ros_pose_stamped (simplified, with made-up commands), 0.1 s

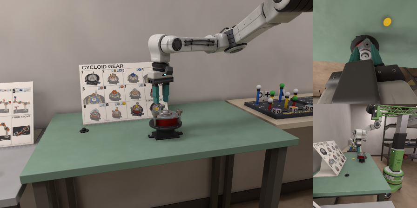R 636 321 141, 0 0 -100, 30 -95 0, 36. Base. Camera -262 557 389, 93 -22 -28, -24 -97 -1
pose: {position: {x: 0.6362, y: 0.3215, z: 0.1412}, orientation: {x: 0.988, y: 0.153, z: 0.000, w: 0.001}}
gripper: {position: 0.0356}
base: {forward: 0.0000, left: 0.0000, turn_left: 0.000}

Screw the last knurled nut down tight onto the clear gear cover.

pose: {position: {x: 0.6293, y: 0.3256, z: 0.1409}, orientation: {x: 0.972, y: 0.234, z: 0.000, w: 0.001}}
base: {forward: 0.0000, left: -0.0002, turn_left: 0.000}
